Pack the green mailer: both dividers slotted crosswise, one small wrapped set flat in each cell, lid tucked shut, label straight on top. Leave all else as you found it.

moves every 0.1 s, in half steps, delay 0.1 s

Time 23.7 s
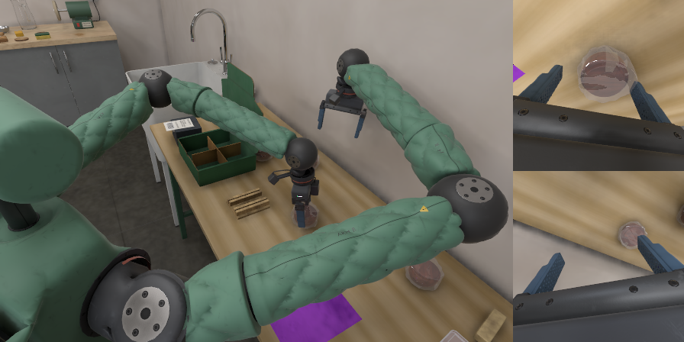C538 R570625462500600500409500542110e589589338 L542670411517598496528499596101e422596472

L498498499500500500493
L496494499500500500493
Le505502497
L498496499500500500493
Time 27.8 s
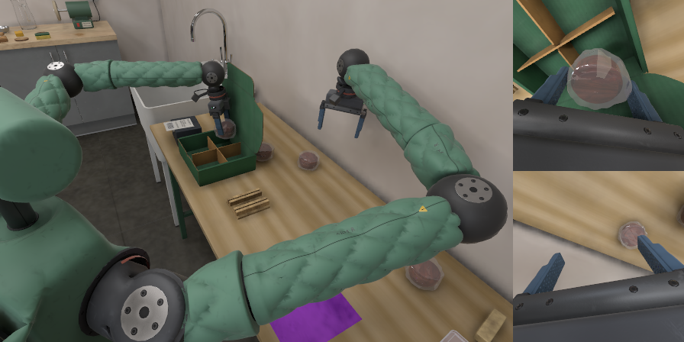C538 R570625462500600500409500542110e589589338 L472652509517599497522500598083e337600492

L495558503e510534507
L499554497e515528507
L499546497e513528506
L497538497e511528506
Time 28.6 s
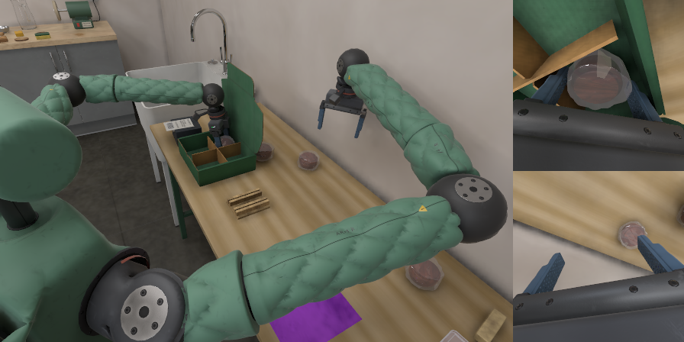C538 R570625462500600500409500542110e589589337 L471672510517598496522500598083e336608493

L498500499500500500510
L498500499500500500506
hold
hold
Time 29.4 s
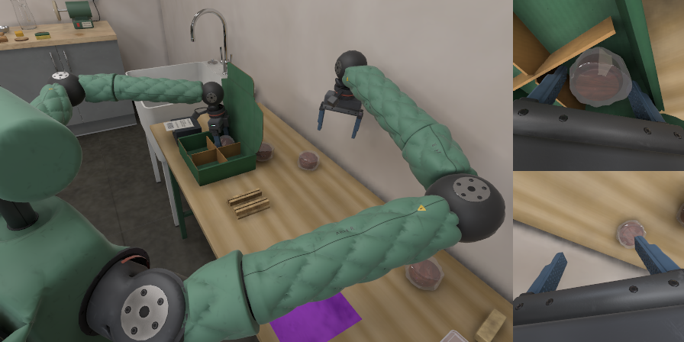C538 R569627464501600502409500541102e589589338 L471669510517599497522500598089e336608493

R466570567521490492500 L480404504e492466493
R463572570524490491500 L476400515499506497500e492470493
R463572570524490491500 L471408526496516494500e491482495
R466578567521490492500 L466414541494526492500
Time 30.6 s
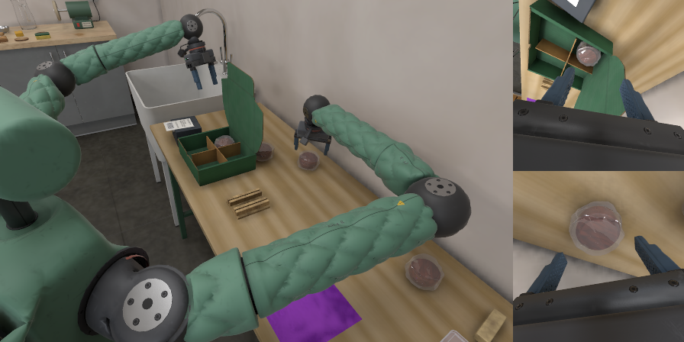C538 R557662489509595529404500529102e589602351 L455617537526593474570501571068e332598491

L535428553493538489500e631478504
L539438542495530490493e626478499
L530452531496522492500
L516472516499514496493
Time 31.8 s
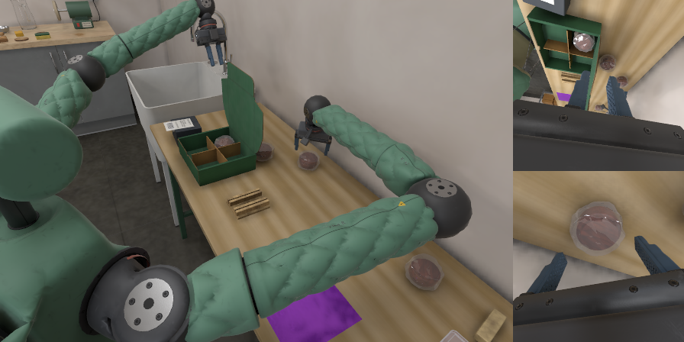C538 R557662489508595529404500528102e589602351 L463602549524589461588497548026e359592491

R496494499
R494492498
hold
hold
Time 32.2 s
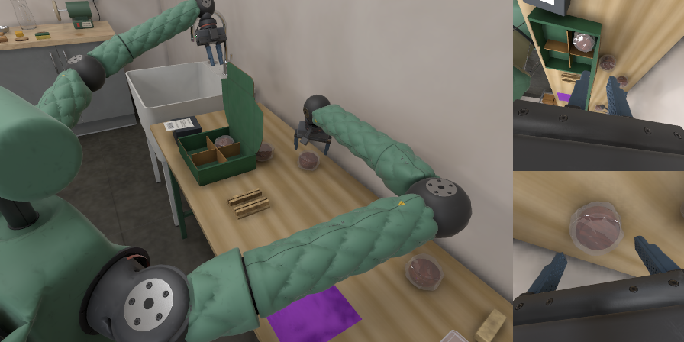C538 R557661489508595529404500528102e589602351 L463602549524589461588497548026e359592491

hold
R496518501
R495540503
R495550503
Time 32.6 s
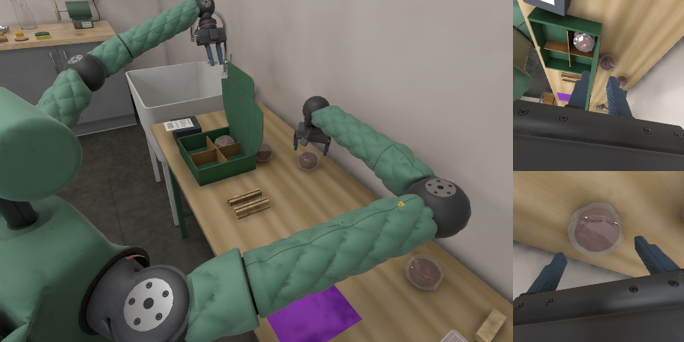C538 R556664489508595529404500528102e589602351 L463602549524589461588497548026e359592491

R497544501
R498526499
hold
R497496497
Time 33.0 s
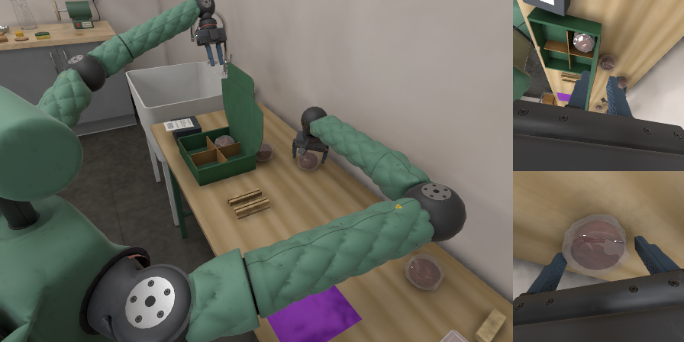C538 R556672489508595529404500528102e589606352 L463602549524589461588497548026e359592491

R497496497500500500493
hold
hold
R498496499500500500493
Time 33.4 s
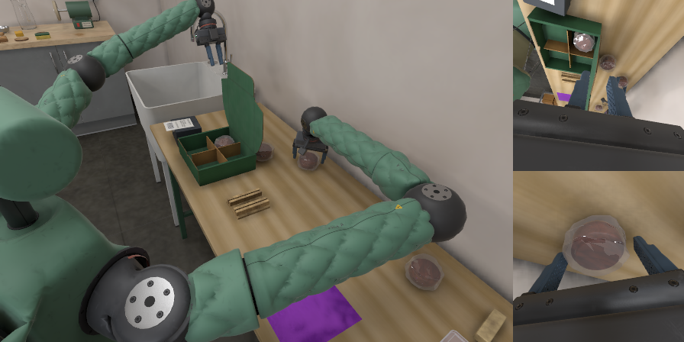C538 R556672489508595529404500528095e589606352 L463602549524589461588497548026e359592491

R498496499501500498493
R496496499501500498493
R496496499500500500493
R498496499500500500493
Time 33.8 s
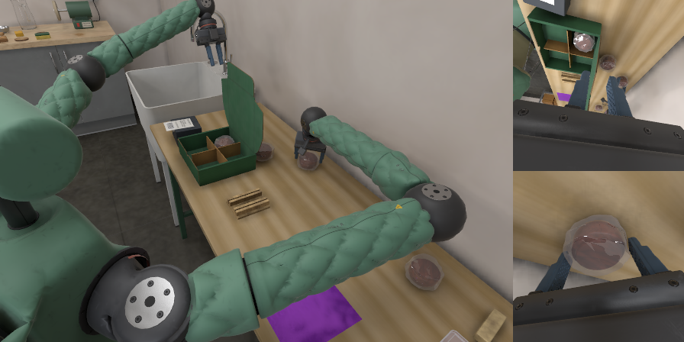C538 R556672489509595530404500528083e589606352 L463602549524589461588497548026e359592491

R498496499
R496496499500500500493
R496496499500500500493
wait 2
R497468497
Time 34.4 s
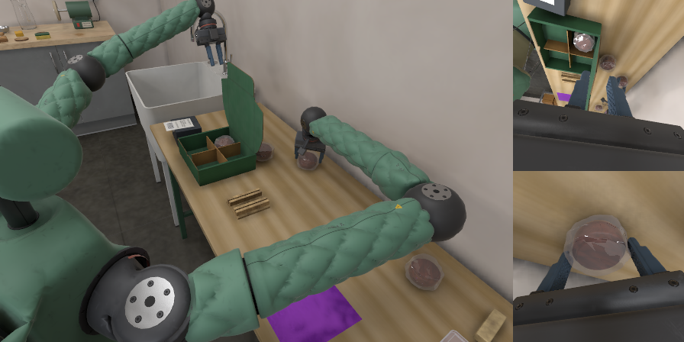C538 R556672489509595530404500528082e589606352 L463602549524589461588497548026e359592491

R492438493e494478506
R474420477
R453422457500502500500
R433446441
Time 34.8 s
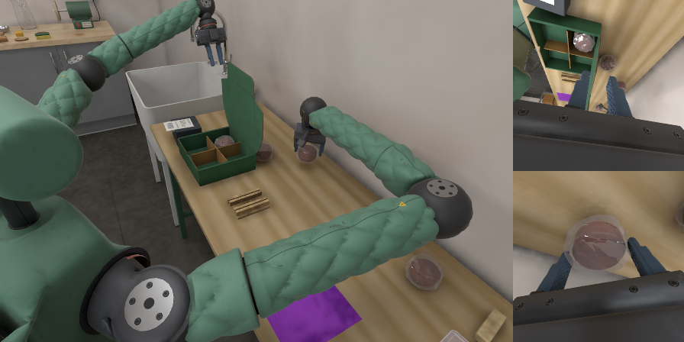C538 R553660486509595530404500528082e589602350 L463602549524589461588497548026e359592491

R423474431
R420488428500502500500e503492484
R417492425e503492484
R416492427e501494490
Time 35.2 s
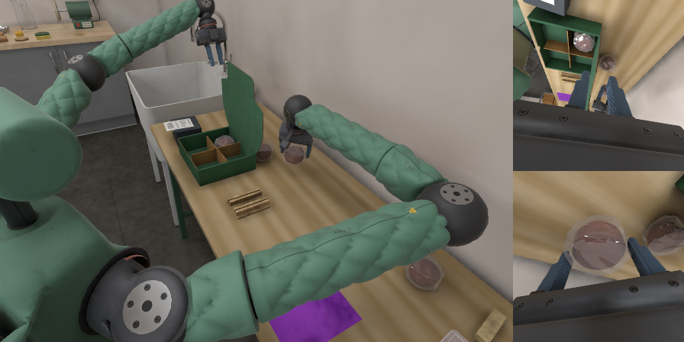C538 R537655472509595530405500530082e590598343 L463602549524589461588497548026e359592491

R416492427497502501500e500494494
R416492429e498490499
R413490432500502500500
R405490455500502500500
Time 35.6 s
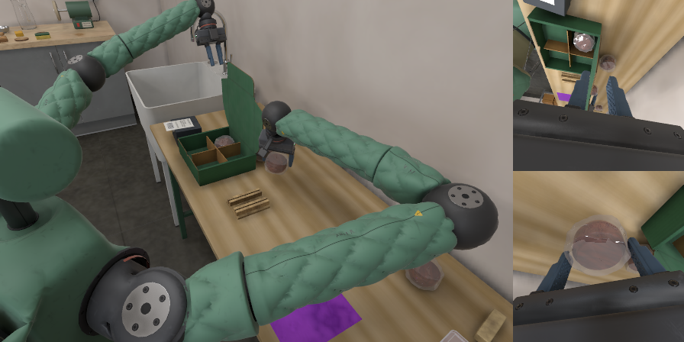C538 R520654457510595530405500531082e590596339 L463602549524589461588497548026e359592491

R399490486500502500500
R408490531498504499500e464476600
R424492568e456476610
R438492589e451484612
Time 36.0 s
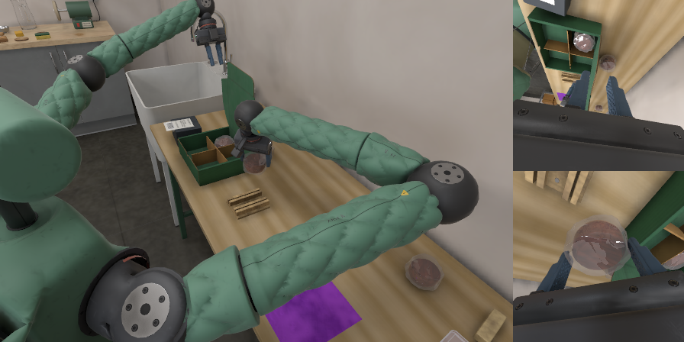C538 R501652457511595529406500533082e586591350 L463602549524589461588497548026e359592491

R445492592502502501500e452492602
R449490593502502501500e449496601
R452490590e446500596
R458492577e451502581
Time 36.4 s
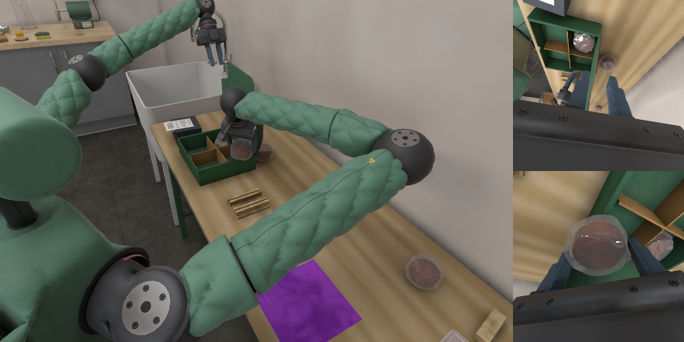C538 R490651477511595528406500534082e576587371 L463602549524589461588497548026e359592491

R466492560502502501500
R483494532
hold
R501496498
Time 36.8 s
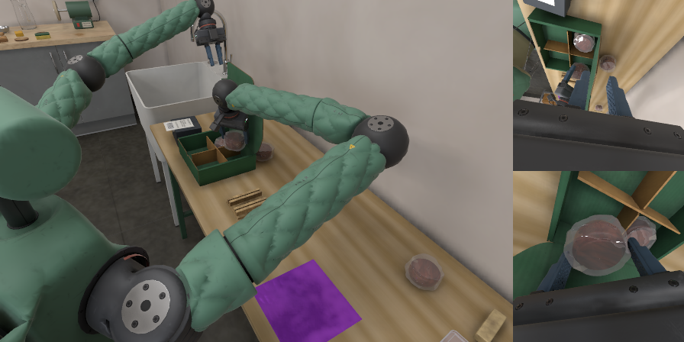C538 R484651488511595529406500535082e568586383 L463602549524589461588497548026e359592491

hold
hold
hold
R501498496
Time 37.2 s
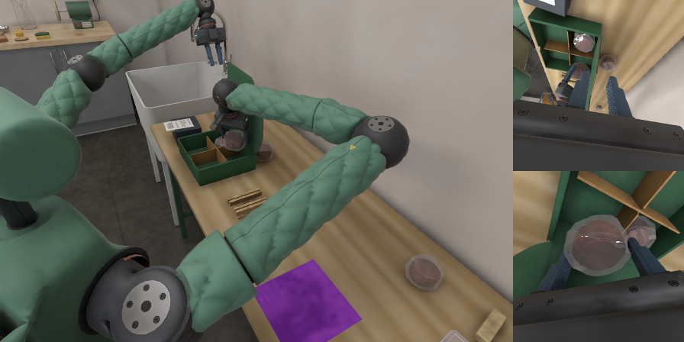C538 R484651488511595529406500535082e568586383 L463602549524589461588497548026e359592491

R503498497
hold
hold
hold
R501516496
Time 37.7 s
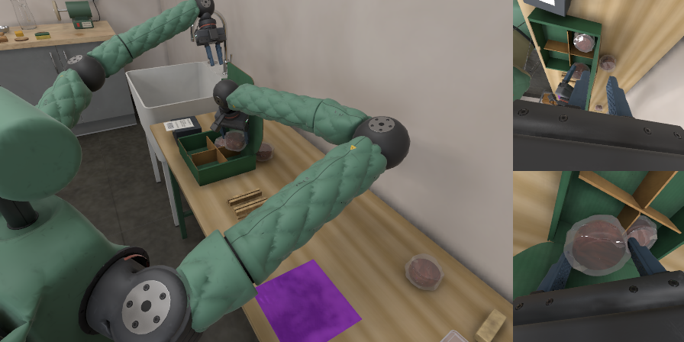C538 R485651488511595529406500535082e568586383 L463602549524589461588497548026e359592491

R501538496
R501556496
R499558497
R499556496
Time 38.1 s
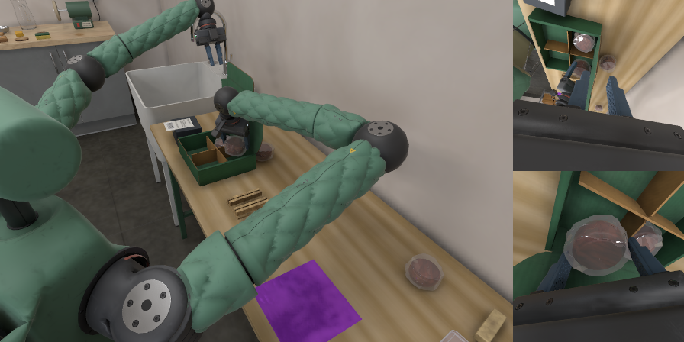C538 R485658488511595529406500535082e569590384 L463602549524589461588497548026e359592491

R499546497e500528515
R499538497e498522514
R499530497
R499518497
